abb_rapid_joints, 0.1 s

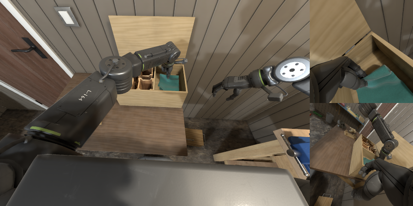R joints 98 86 -98 122 111 -58 -35, 408 -279 243, 0 0 -100, 43 90 0, 42, tips 13 12 104, 20 66 105, 6 67 105, -8 34 55, -18 33 50. L joints 84 -9 -100 37 76 -66 55, 640 -59 134, -26 -1 -97, -96 -7 26, 0, tips 11 -29 106, 21 -40 105, 7 -43 106, -8 -36 47, -18 -35 42. Torso joints 756. Base. Head 3 57. Camera 124 1 612, 54 3 -84, 5 -100 0
T_ROB_R: MoveAbsJ [98.4,86.1,-97.7,121.5,110.7,-58.4,-34.8], vmax, fine, tool0;
T_ROB_R: g_MoveTo 42.4;
T_ROB_R: Set_thumb [12.8,11.6,104.5];
T_ROB_R: Set_index [19.8,66.4,105.1];
T_ROB_R: Set_middle [5.6,66.8,105.1];
T_ROB_R: Set_ring [-8.4,33.9,55.3];
T_ROB_R: Set_little [-17.7,33.3,49.7];
T_ROB_L: MoveAbsJ [84.2,-8.5,-100.1,37.0,75.7,-66.4,55.0], vmax, fine, tool0;
T_ROB_L: g_MoveTo 0.0;
T_ROB_L: Set_thumb [10.8,-29.1,105.7];
T_ROB_L: Set_index [21.1,-39.9,104.8];
T_ROB_L: Set_middle [7.4,-42.7,106.0];
T_ROB_L: Set_ring [-8.5,-35.8,46.7];
T_ROB_L: Set_little [-18.1,-34.9,42.3];
Set_torso [755.8];
Set_base [0.0,0.0,0.0];
Set_head [2.9,57.4];

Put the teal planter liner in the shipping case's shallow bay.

T_ROB_R: g_MoveTo 42.2;
T_ROB_R: Set_thumb [12.6,11.5,104.7];
T_ROB_R: Set_index [20.4,65.7,105.6];
T_ROB_R: Set_middle [4.9,67.4,104.8];
T_ROB_R: Set_little [-17.5,33.3,49.9];
T_ROB_L: MoveAbsJ [82.5,-10.6,-100.0,32.2,75.5,-64.9,52.8], vmax, fine, tool0;
T_ROB_L: Set_thumb [15.0,-56.2,94.7];
T_ROB_L: Set_index [16.1,-29.3,99.3];
T_ROB_L: Set_middle [3.7,-30.8,99.4];
T_ROB_L: Set_ring [-8.5,-35.7,46.6];
T_ROB_L: Set_little [-17.5,-34.1,43.1];
